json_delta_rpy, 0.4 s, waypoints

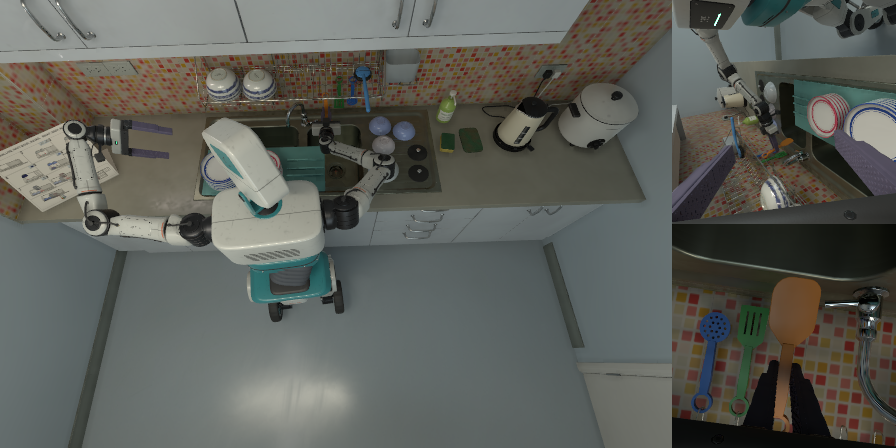R 724 -243 129, 97 -9 -23, 10 100 0, 15. L 402 362 398, 8 -86 -50, -5 50 -86, 128. Base. Camera -392 -174 1350, 39 -3 -92, -12 -99 -2

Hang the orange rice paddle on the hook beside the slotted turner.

{"right": {"position": {"x": 27.6, "y": -5.9, "z": -1.7}, "rotation": {"roll": -0.9, "pitch": -6.5, "yaw": 0.2}, "grip": 0.00}, "left": {"position": {"x": -0.1, "y": 0.1, "z": 0.0}}, "base": {"forward": -0.1, "left": 0.0, "turn_left": 0.0}}
